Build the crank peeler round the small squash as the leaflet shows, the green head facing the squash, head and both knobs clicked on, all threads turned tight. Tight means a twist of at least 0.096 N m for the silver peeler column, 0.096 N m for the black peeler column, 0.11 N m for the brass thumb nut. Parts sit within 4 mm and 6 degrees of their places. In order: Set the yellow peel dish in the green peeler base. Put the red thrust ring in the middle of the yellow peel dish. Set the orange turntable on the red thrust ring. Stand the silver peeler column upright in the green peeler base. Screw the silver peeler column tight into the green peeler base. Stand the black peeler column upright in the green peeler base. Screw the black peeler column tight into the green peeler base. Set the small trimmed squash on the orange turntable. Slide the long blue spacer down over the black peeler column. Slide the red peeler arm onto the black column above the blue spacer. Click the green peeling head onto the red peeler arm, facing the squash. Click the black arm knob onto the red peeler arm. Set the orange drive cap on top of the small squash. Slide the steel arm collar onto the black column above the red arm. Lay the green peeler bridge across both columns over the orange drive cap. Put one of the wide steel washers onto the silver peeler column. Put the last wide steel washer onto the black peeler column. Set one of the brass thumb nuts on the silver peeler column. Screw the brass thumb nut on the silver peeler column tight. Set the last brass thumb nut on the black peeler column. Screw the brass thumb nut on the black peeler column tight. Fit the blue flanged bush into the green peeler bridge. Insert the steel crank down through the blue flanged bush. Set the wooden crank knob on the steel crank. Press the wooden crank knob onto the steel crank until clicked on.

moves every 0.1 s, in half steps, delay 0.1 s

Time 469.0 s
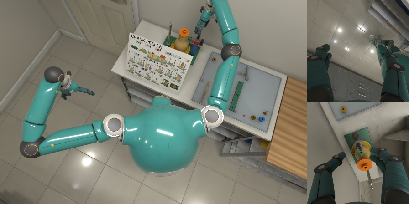C573 R571716436499600497436497423073t500454649i512544650m488545650e591679368 L397716325500600500599500511126t500575645i512426647m488426647e377678256

Rt500484496i500518496m500516496
Rt500493498
Rt500497499m500504499
hold
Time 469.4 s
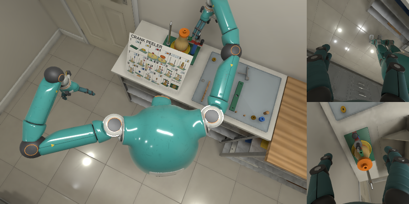C573 R571716436499600497436497423126t500426646i512572647m488573647e591679368 L397716325500600500599500511126t500575645i512426647m488426647e377678256

R502502498500498500500t500506500i500494500m500493500
R508506490500494500500t500512500i500488500m500487500
R518512480500488500500t500512500i500488500m500488500
R530522466500480500500t500510500i500489500m500489500
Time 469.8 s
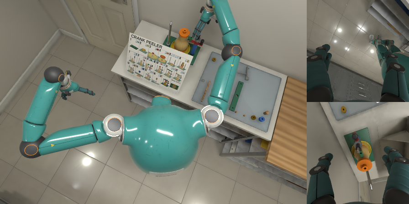C573 R571716435499600497438498422119t500431646i512567647m488567647e593679368 L396716325500600500599500511126t500575645i512426647m488426647e377678256

R540530454500472500500t500507500i500489500m500488500
R548536444500466500500t500505500i500488500m500488500
R552540440500462500500t500505500i500489500m500488500
R552540438500462502500t500507499i500488496m500488495
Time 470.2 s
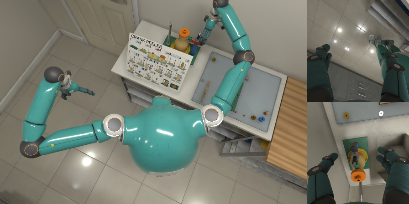C573 R581723424500600498458498409092t500442646i512551647m488551647e614684358 L397716325500600500599500511126t500575645i512426647m488426647e377678256

R554540438500462502500t500508500i500488492m500488491
R554542436500462500500t500509500i500487486m500487485
R552542436500462500500t500509497i500490487m500493490
R552540438500462500500t500509493i500496493m500497493
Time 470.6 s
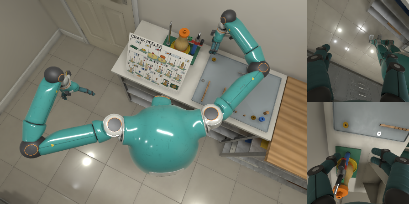C573 R593733410501600499486499401066t500452646i512535636m488534635e629686344 L397716325500600500599500511126t500575645i512426647m488426647e377678256

R554540438500462502500t500509490i500498496m500498497
R554542438500462502500t500510487i500499499
R554542438500462500500t500509494
R554542438500462500500t500498502
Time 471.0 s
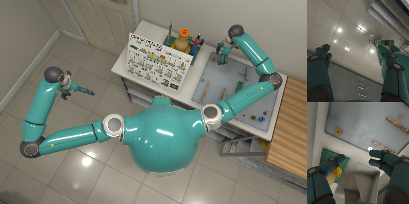C573 R603740398500600499511499401051t500463636i512531631m488532631e637686332 L397716325500600500599500511126t500575645i512426647m488426647e377678256

R552540438500462500500t500499500
R552540438500462500500t500502498i500498500m500498500
R554540438500462500500t500508497i500495499m500495499
R554542438500462502500t500502497i500501500m500501500
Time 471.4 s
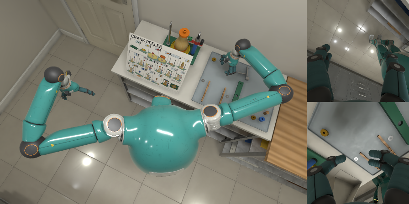C573 R615749384501600500539499408049t500465633i512531631m488531631e643682316 L397716325500600500599500511126t500575645i512426647m488426647e377678256

R552542438500462502500t500500497i500502500m500501500
R552540438500462500500
R554540438500462500500i500501500m500501500
R554540438500460500500e496482448
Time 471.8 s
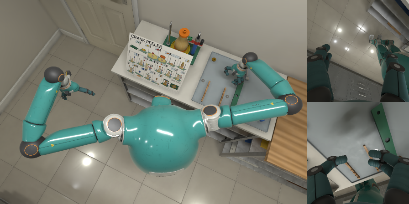C573 R626758371500600500564500423045t500468630i512531630m488530630e644676302 L397716325500600500599500511126t500575645i512426647m488426647e377678256

R552540440500462500500
R546536446502466500500
R542532452500470500500
R534524462500476500500
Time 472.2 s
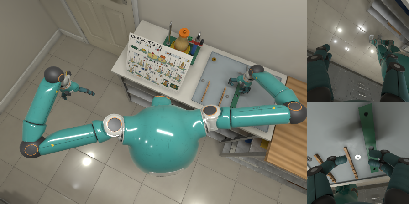C573 R638767357500600500583500444046t500468629i512531630m488531630e642672292 L397716325500600500599500511126t500575645i512426647m488426647e377679256

R524518472500482500500
R514512484500490500500
R508506492500494500500
R506504494500496500500
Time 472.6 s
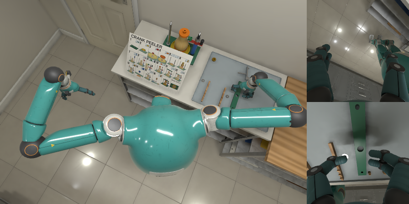C573 R643771351500600500590500456046t500468629i512531630m488531630e642671289 L397716325500600500599500511126t500575645i512426647m488426647e377679256

R506504494500496500500
R504504494
R504502496500498500500
R502502498
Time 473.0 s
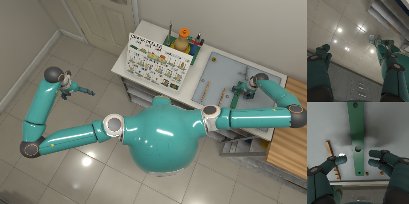C573 R644772349500600500591500459046t500468629i512531630m488531630e641671288 L397716325500600500599500511126t500575645i512426647m488426647e377679256

hold
R500500500
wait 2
R500520504
R500540506
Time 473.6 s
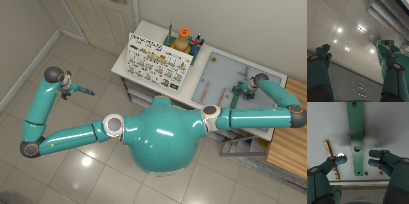C573 R645772349500600500591500459046t500468629i512531630m488531630e641671288 L397716325500600500599500511126t500575645i512426647m488426647e377679256

R500548506
R500544504
R500534500
R502524500
